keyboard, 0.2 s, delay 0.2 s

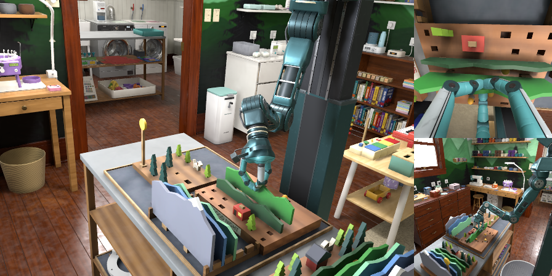R 182 541 930, 5 100 -4, -13 5 99, 2, tips 0 -6 147, 5 3 147, -14 8 152. Base. Camera 645, 3 39 92, 100 -6 0

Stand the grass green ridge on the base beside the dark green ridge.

> d1 f4 z24
